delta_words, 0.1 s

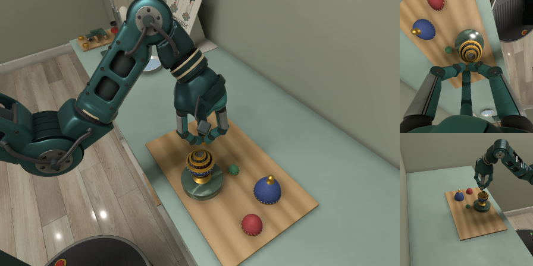R -17 391 350, 0 100 0, -90 0 43, 5, tips 0 -10 152, 9 5 152, -9 5 152. Camera 557, -4 74 68, 100 6 0

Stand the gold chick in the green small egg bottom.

R left 9 up 5 near 11 tipnear 1 ccw 4 close 5t500504498i494496497m506496497
